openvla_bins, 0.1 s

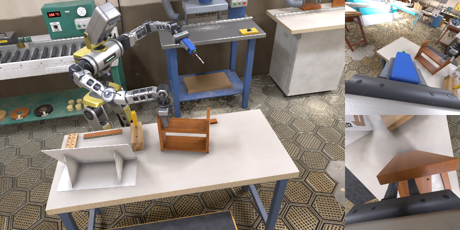R -34 43 1564, 7 79 61, 14 -62 78, 24. L 112 -441 1832, 56 75 -35, -81 40 -43, 42. Base. Camera 1194, -7 -79 -62

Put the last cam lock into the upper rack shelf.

128 117 118 130 131 127 57 128 128 128 128 128 128 74 128 128 128
